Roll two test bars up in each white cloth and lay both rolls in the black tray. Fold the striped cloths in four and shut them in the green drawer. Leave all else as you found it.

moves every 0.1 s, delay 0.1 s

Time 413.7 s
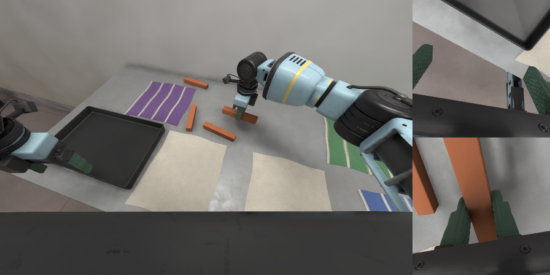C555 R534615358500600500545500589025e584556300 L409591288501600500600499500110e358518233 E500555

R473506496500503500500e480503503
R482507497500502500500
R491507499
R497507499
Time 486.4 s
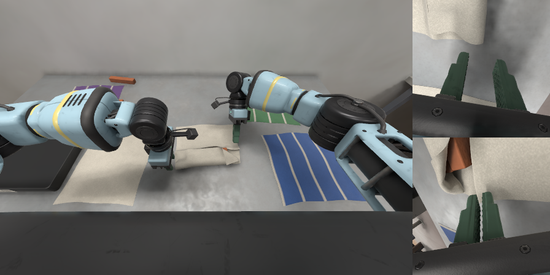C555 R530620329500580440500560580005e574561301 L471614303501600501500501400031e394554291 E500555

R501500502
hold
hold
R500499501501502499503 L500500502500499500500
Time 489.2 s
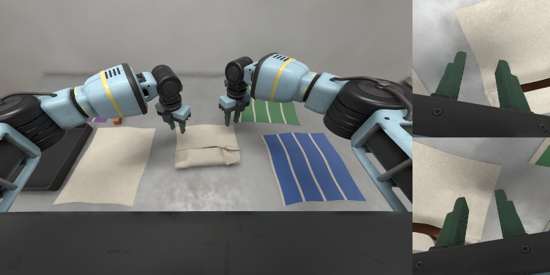C555 R527618351500599485589507544033e577551302 L472617342500600500592500461037e409557298 E500555

R498503508505514499504 L501503515500485500500
R498502507505514499500 L501503515500485500500
R499502508506514499500 L501504514501485500500
R499502508505513499500 L500504514501486500500
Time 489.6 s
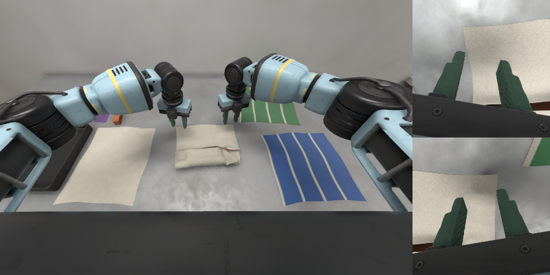C555 R526619355500600492597502524037e577552302 L472619349500600499599500484040e413558299 E500555

R499503507505512499503 L500504513500487500500e510498503
R499505506504510499500 L500506511500489500500
R499507505503507500500 L501507509500492500500
R500508503502504500500 L500509506500495500500
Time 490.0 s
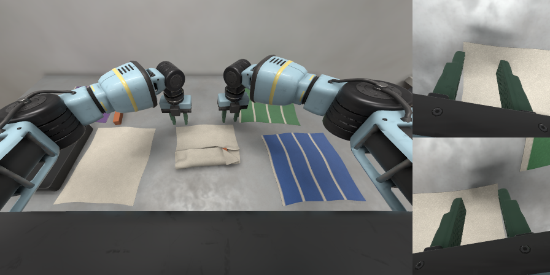C555 R526621358500600499600500508040e577552302 L473621354500600500600500502040e417558300 E500555

R500507502501502500500 L500508503
R500506501 L500506501
R500504500 L500504500
R500502500 L500502500
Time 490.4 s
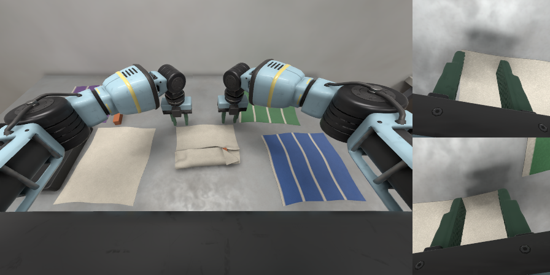C555 R526624359500600500600500505040e577554302 L473624355500600500600500505040e419560300 E500555

hold
hold
R500501500 L500501500
R499503499 L500503500500499500500
R499505499 L500505500
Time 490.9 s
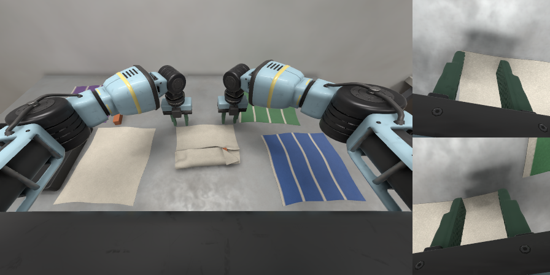C555 R526624359500600500600500505040e576554302 L473625355500600500600500505040e419560300 E500555

R499506499 L501506500500499500500
R499506499 L500507500500498500500
R499506499 L500507500
R499505500 L500505500
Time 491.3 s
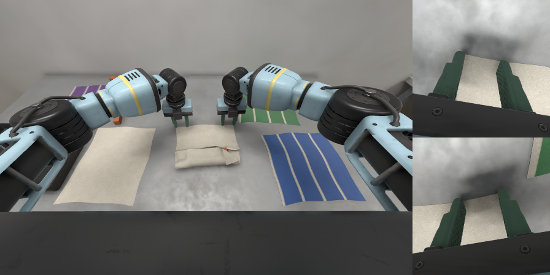C555 R525627358500600500600500505040e576556302 L473628355500600500600500507040e420562300 E500555

R500504500 L500503500
hold
hold
L500500500
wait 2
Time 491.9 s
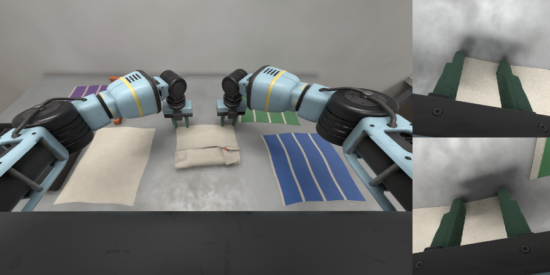C555 R525628358500600500600500505040e576557302 L473629355500600500600500507040e420563300 E500555

R500502500 L500502500500499500500
R500503500 L500503500
R499504500 L500503500
L500504500
hold
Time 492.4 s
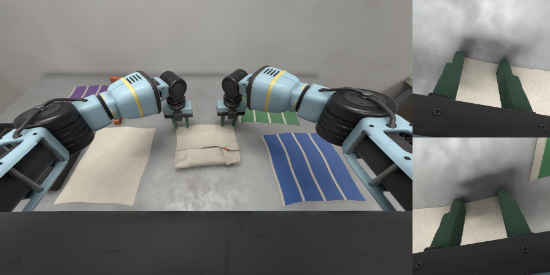C555 R525628358500600500600500505040e575557302 L473630355500600500600500508040e420563300 E500555

hold
hold
R500504500500500500492 L500504500500500500493
R499504499 L501504500
R498504499500500500490 L502504501500500501494
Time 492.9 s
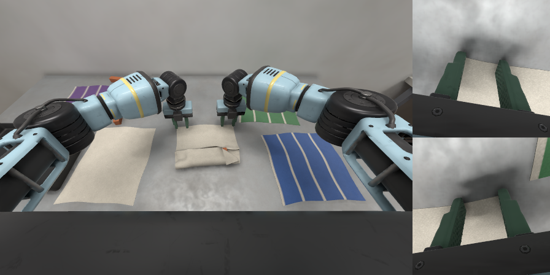C555 R525628358500600501600500505038e575557302 L473630356501600500600499508033e420563300 E500555

R498504500 L503504501
R498504500499500500492 L502503500500500500494
R497503500 L502503500
R497504500500500499495 L502504500500500500494
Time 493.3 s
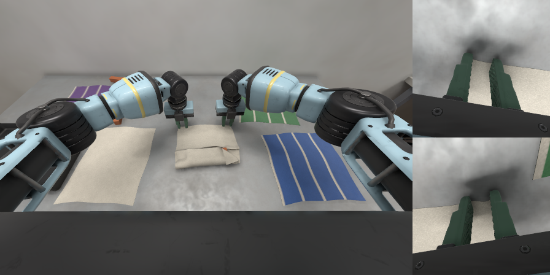C555 R524628358500600500600500505021e575557302 L474630356500600500600500508022e421563300 E500555

R496504499 L503504500
R497503499500500500494 L503503500500500500494
R497503500 L503504500
R497504500500499500496 L503504501500500501497
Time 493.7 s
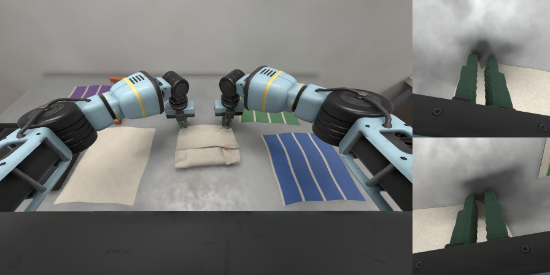C555 R523628358500600500600500505011e574557302 L475630356501600500600499508010e422563300 E500555

R496504500 L503504501
R497504500500500500495 L502503500499500500495
R497503500 L503504500
R498504500
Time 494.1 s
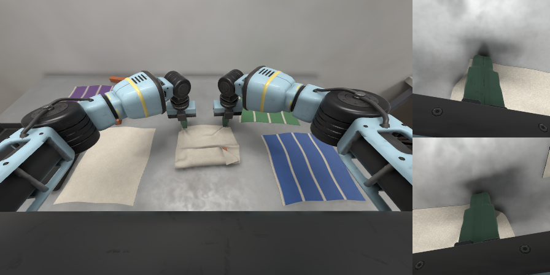C555 R522628358500600501600500505000e573557302 L476630356500600500600500508000e423563301 E500555

R498504500 L502503500
hold
L501504500
hold
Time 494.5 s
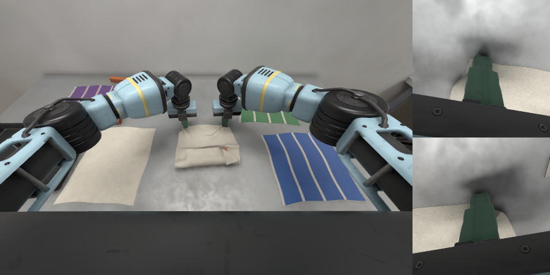C555 R521628358500600501600500505000e572557303 L477630356500600500600500508000e424563301 E500555

hold
R500503500499500500510 L500504500500500500510
R501503500499500500509 L499503500500500500509
R502503500500500500516 L497503500500500500516
R503503500 L496503500
R504502500500500500508 L496502500500501500511
